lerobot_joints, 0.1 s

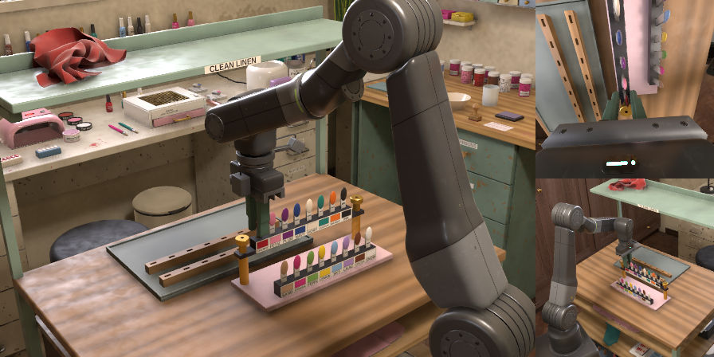R joints -29 29 84 0 67 103, 511 178 124, 0 0 -100, -96 -28 0, 19. Torso joints 406. Base. Camera -573 523 706, 87 -29 -39, -33 -94 -3
{"j1.pos": -29.3, "j2.pos": 29.3, "j3.pos": 83.9, "j4.pos": -0.2, "j5.pos": 66.7, "j6.pos": 103.3, "grip.pos": 18, "t1.pos": 405.7, "forward.pos": 0.0, "left.pos": 0.0, "turn_left.pos": 0.0}

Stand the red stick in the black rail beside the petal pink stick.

{"j1.pos": -29.3, "j2.pos": 27.0, "j3.pos": 82.0, "j4.pos": -0.2, "j5.pos": 70.7, "j6.pos": 103.3, "grip.pos": 18, "t1.pos": 405.8, "forward.pos": -0.1, "left.pos": 0.0, "turn_left.pos": 0.0}
